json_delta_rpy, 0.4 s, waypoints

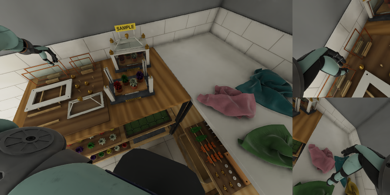R 427 -299 287, 0 0 -100, 98 20 0, 81, tips 13 -10 103, 18 89 104, 3 90 105. L 424 705 159, -2 5 -100, -93 -36 1, 14, tips 13 -26 105, 20 -52 106, 5 -53 105. Base. Head 20 47. Camera 154 28 493, 50 23 -83, 34 -94 -6

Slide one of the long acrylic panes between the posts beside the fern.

{"right": {"position": {"x": 0.1, "y": 0.5, "z": 0.1}, "rotation": {"roll": -0.1, "pitch": 0.0, "yaw": 0.0}, "thumb": {"thumb_x": 0.0, "thumb_y": 0.1, "thumb_z": 0.0}, "index": {"index_x": 0.0, "index_y": -0.1, "index_z": 0.0}}, "left": {"position": {"x": -44.3, "y": 116.5, "z": -16.9}, "rotation": {"roll": -3.1, "pitch": 0.3, "yaw": 18.9}, "grip": 0.17, "thumb": {"thumb_x": 0.1, "thumb_y": 0.0, "thumb_z": 0.0}, "index": {"index_x": 0.2, "index_y": 0.3, "index_z": 0.2}, "middle": {"middle_x": 0.0, "middle_y": 0.2, "middle_z": -0.1}}, "head": {"pan": -0.1, "tilt": 0.0}}
